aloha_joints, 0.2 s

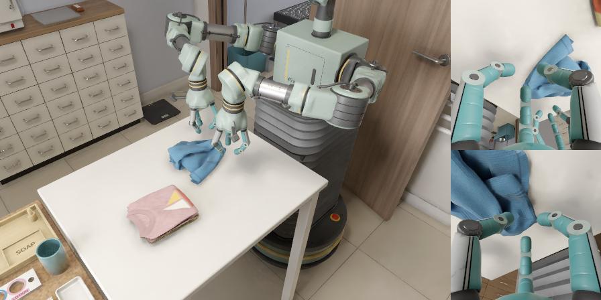R joints 105 34 -97 106 -107 100 24, 472 -125 921, 0 9 -100, -96 -28 -2, 38, tips 0 -27 147, 23 13 146, -23 13 146. L joints 106 22 -93 90 139 -107 -86, 521 63 965, 2 -8 -100, 99 -12 3, 35, tips 0 26 146, 22 -13 146, -22 -13 146. Torso joints 259. Base. Camera 1070 662 1642, -51 -57 -65, -74 67 0
[1.857, 0.388, -1.631, 1.563, 2.432, -1.859, -1.501, 0.25, 0.000, 0.026, 0.146, 0.022, -0.013, 0.146, -0.022, -0.013, 0.146, 1.834, 0.600, -1.698, 1.856, -1.865, 1.742, 0.413, 0.26, 0.000, -0.027, 0.147, 0.023, 0.013, 0.146, -0.023, 0.013, 0.146, 0.259, 0.000, 0.000, 0.000]

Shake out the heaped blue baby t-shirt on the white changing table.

[1.833, 0.342, -1.637, 1.556, 2.416, -1.835, -1.477, 0.26, 0.000, 0.027, 0.147, 0.023, -0.014, 0.146, -0.023, -0.014, 0.146, 1.830, 0.600, -1.700, 1.863, -1.871, 1.733, 0.405, 0.27, 0.000, -0.027, 0.147, 0.023, 0.013, 0.146, -0.023, 0.013, 0.146, 0.259, 0.000, 0.000, 0.000]
